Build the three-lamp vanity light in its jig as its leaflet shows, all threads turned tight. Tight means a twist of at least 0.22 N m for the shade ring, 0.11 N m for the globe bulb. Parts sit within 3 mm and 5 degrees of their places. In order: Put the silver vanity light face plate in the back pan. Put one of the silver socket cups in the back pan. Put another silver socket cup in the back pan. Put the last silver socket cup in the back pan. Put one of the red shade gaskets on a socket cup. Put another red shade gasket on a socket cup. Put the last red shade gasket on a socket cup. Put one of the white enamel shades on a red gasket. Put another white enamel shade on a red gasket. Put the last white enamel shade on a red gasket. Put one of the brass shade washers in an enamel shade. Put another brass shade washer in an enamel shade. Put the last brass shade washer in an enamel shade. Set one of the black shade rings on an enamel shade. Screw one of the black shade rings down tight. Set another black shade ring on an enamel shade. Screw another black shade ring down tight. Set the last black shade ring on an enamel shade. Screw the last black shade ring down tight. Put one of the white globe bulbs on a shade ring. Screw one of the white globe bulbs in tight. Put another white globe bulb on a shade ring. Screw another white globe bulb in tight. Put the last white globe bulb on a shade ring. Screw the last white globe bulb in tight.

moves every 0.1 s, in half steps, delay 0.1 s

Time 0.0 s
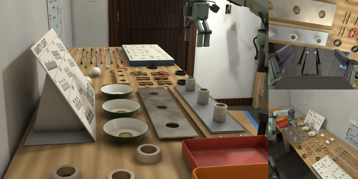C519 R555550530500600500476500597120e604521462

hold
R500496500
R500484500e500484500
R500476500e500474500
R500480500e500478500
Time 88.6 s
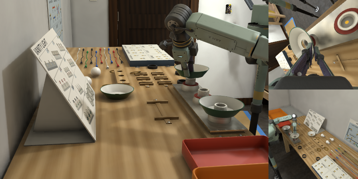C519 R549575524526582551465557426005e614550461

R499520501
R499522501
R500524500
R500520500
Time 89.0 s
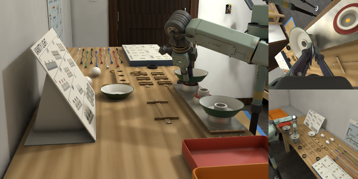C519 R549580525525582551464557426005e614553461

R500512500
R500506500
hold
hold
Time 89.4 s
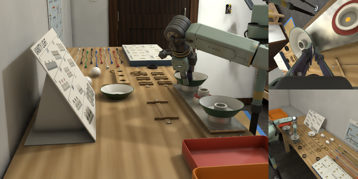C519 R549583525525582551464557426005e615555461

R500500500500500500511
hold
hold
hold
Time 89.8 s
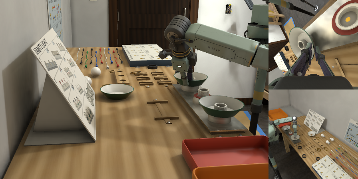C519 R549583525525582551464557426013e615555461

hold
hold
R490474485500498500500
R472452471497492500500e494446506
R437460473494468500500e493424510
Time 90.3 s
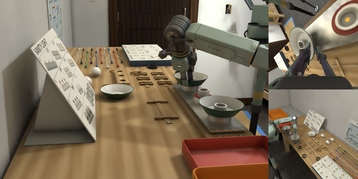C519 R548581524525582551465557426017e614554461

R402484481490444502500e486438512
R384508486490430502500e482462510
R375520486492424503500
R382524487499428504500
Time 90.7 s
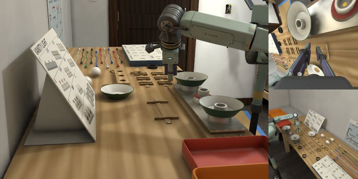C519 R530577519507585552493552415017e611541463

R388524487506432506500
R402522490509438505500
R416520492507448504500
R438522499504462504500
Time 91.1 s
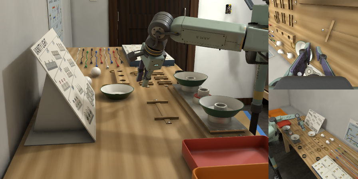C519 R506582516480584550533554423017e606540465

R453528505504474504500
R475524509
R486518509
R493512507
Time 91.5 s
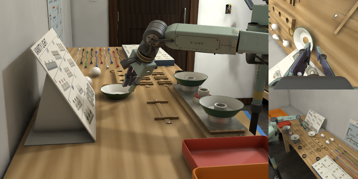C519 R496586517469582548546557432017e603540465

hold
hold
R500500500
hold
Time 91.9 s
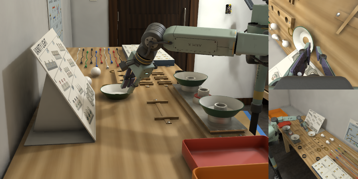C519 R495588518468582548546557432017e602541465

hold
R495516511500498500500
R491532521
R489536523
R491528519
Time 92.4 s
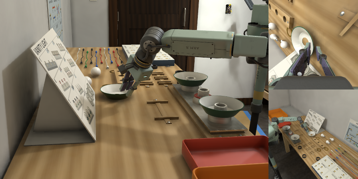C519 R494592521468582548546557433017e600542466

R493520513
R495512509
R497506503
hold
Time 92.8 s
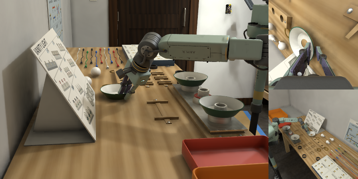C519 R492596523468582548546557433017e598544466

hold
R500500500500500500483
hold
hold
hold
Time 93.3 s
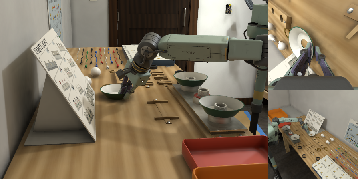C519 R492596523468582548546557433008e598544466

hold
hold
hold
hold
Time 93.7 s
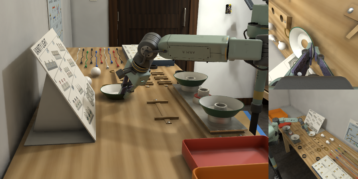C519 R492596523468582548546557433006e598544466

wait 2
R510476496500502500500
R521450487500508500500
R547438471500524500500
R574442454500540500500
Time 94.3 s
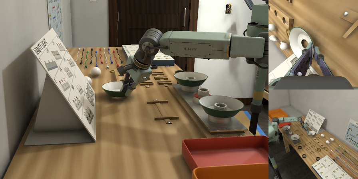C519 R494591522469582548545557431006e600542466

R588446445501548501500
R593448443501550499500
R593452443501548499500
R592452441500548500500
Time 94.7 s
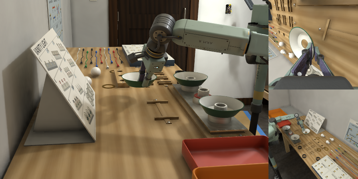C519 R512579511485582555521557420006e609543463

R593456443500548500500
R595460441500548497500
R589474444500546497500e528486499
R582490446501544499500e534462505
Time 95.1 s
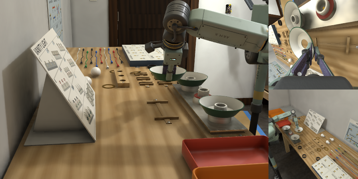C519 R531570499505582557492557418006e616542462

R572502453500540500500e533460506
R561510462500532500500e530466506
R549518475499524499500e527472506
R538522486500516497500e523490502
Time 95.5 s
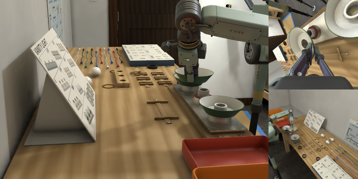C519 R547570489520582553469557423006e623536463

R524520498501508499500e517502500
R513516501
R504508501500500500500
R501504501
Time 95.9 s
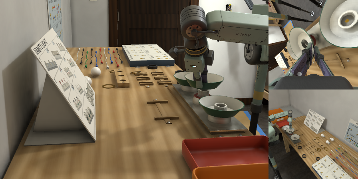C519 R553574487525582551464557426006e627534463

hold
hold
hold
R500508500
R501518501
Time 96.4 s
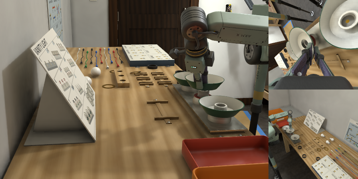C519 R553575487525582551464557426006e627535463

R501520499
R501518499
R500520500
R499524501
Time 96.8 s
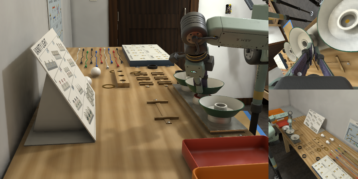C519 R553578487525582551464557426006e628537463

R500520500
R500512500
hold
hold
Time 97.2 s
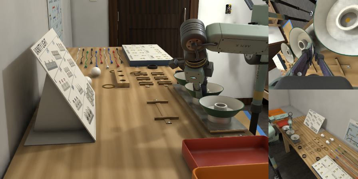C519 R553583487525582551464557426006e628539462

R500500500
hold
R500500500500500500511
hold
hold
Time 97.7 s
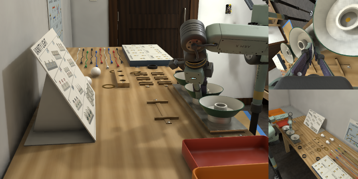C519 R553583488525582551464557426010e628539462

hold
hold
hold
R495474487500500500540
R487446479500500500540
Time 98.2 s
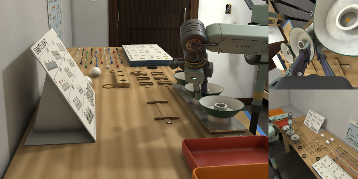C519 R553583487525582551464557426017e628539462

R477430503500502503540
R468434542499506507540
R458464576496508510500
R447492599496510513500e461480509
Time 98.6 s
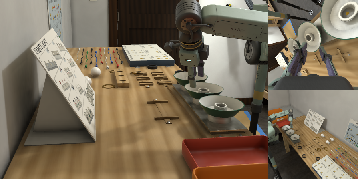C519 R547569491523584550460555426044e623533464

R443510609498510514500
R443514612498510514500
R443514609496512513500
R442516610496512513500
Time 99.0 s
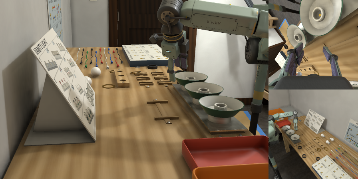C519 R536571514519587545450548428063e613530466

R441516612498510514500
R442516610498510514500e426492529
R445514607498510514500e426488534
R443516609496510516500
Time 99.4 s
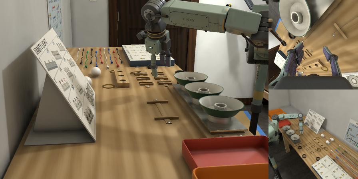C519 R523574538515590541439541432063e597529471

R442516610496512516500e416502545
R442516610496512516500e408524548
R441516612496510513500e411520556
R442516610496510513500e415506569
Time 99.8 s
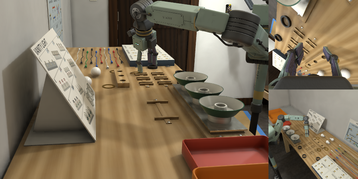C519 R511577561509592537430533437063e578530481

R442516610495512514500e421498577
R442514608495512514500
R442514608495510514500
R441516612495512514500
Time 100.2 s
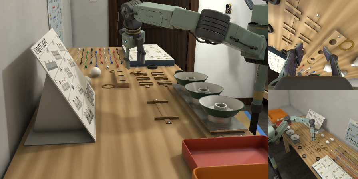C519 R499580584504594533422524442063e561530497

R441516612493512513500
R442516608493510513500
R446514603495510514500
R450514593496510513500
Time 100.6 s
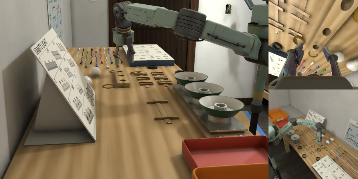C519 R487583608499596529416514448063e548531520

R454514583496510510500
R461514570496508510500
R470520552497504509500
R480526536497502506500
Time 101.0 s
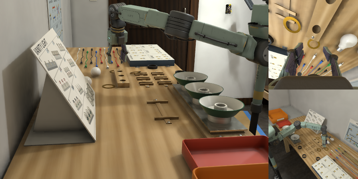C519 R479585625494596526412507454063e542534540

R486526520
R493522510
R497512503
R499506501
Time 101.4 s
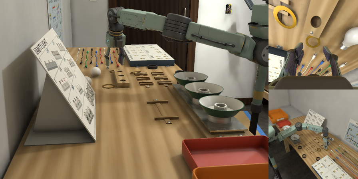C519 R476590629493597525411506454063e541537546

hold
hold
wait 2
R499516507
R499534513
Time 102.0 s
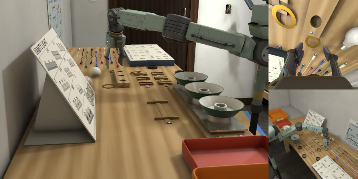C519 R476591629493597525411505454063e540537546

R499538513
R499530507501502501500
R499518504
R499512501500500500500
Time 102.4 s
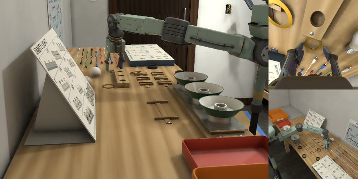C519 R476598632493596525411505454063e540541548

R501506501
hold
hold
R500506500501500499489
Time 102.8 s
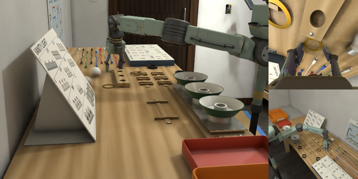C519 R476598632492596525411505454064e540541548

hold
hold
hold
hold
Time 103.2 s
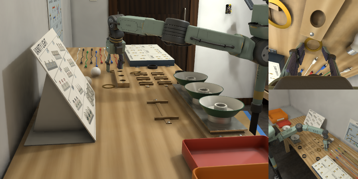C519 R476598632492596526411505454054e540541547

hold
R500506500
R500494500
R500484500
R500484500
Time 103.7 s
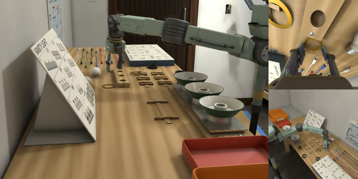C519 R476597632493596526411506454053e540541548

hold
hold
hold
hold
R501502501500512500511
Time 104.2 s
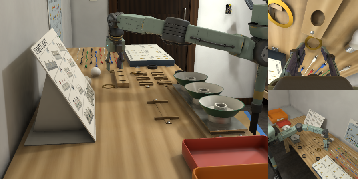C519 R476596632493596526411506454053e540540548

R501506501500522500500
R501512501500520500500
R501514501500512500500
R500512500500506500500
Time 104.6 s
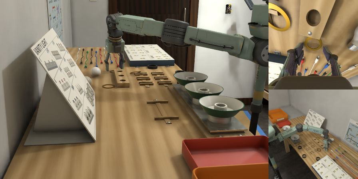C519 R476598632496596527406505466064e539542549

R500510500
hold
R500506500499500499500
hold
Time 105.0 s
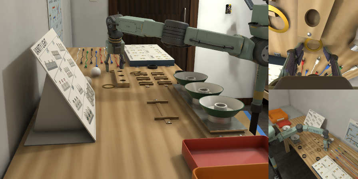C519 R476598632496596527406505467064e539543549

R500506500499500499489
hold
hold
R501506499501500499500
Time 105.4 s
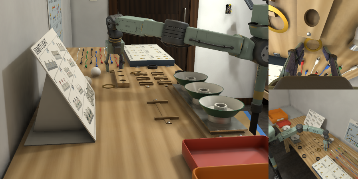C519 R476598632496597526406505467058e539542549

R499508499501500499497
hold
R500506500
R500494500
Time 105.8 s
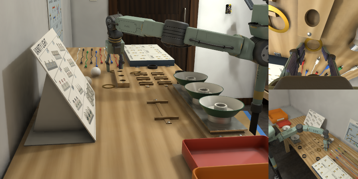C519 R476598632496596526406506467054e539543549

R500484500
R500482500
hold
hold
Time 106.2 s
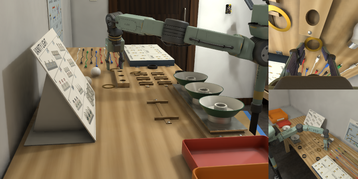C519 R476596632497596526406506467054e539542549

hold
R501470499
R508440488
R537438458
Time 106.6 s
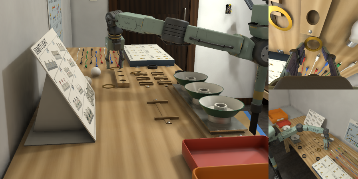C519 R477592632497596527406506467054e540541549

R565460423499502501500
R580472405500504500500
R583474407
R584474406500504497500
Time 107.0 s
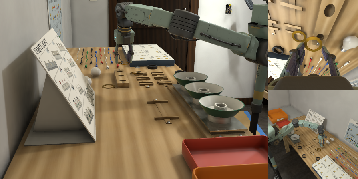C519 R490583616496596527405505468054e544532530

R585476405e551488391
R584476403499504499500e553508393
R581476406
R583476405500504497500
